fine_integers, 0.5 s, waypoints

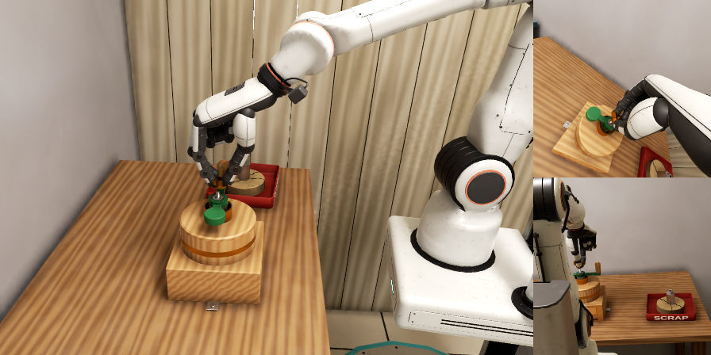R 541 97 237, 8 1 -100, 99 12 8, 6, tips 21 51 177, 33 81 178, 9 77 178, -14 61 80, -31 60 72. Base. Camera 348 844 641, 12 -87 -47, -99 -16 4
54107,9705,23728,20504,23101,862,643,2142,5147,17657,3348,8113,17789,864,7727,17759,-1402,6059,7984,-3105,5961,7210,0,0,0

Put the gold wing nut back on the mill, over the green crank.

54246,9858,23577,20485,23094,1053,0,2273,6704,17167,3190,7321,17506,789,7077,17474,-1422,6090,7966,-3052,5960,7194,-1,1,2
